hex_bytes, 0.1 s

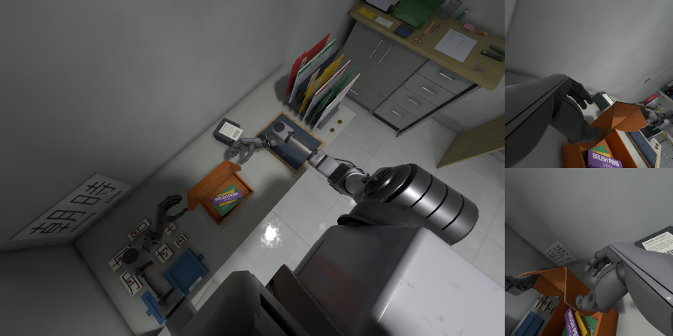R -70 718 287, -56 27 -78, -81 3 59, 47, tips 15 16 124, 23 78 125, 5 78 125, -14 78 121, -35 78 110. L -298 718 80, 81 27 53, 55 -3 -83, 46, tips 15 -16 125, 23 -78 125, 5 -77 125, -14 -78 122, -34 -78 110. Base. Camera 901, 0 95 32, 100 0 0

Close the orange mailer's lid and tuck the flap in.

81A80985C86E7D37E382180080080080080080080080080080080080080080080081F80E8647A97E1832848800800800800800800800800800800800800800800800800800800
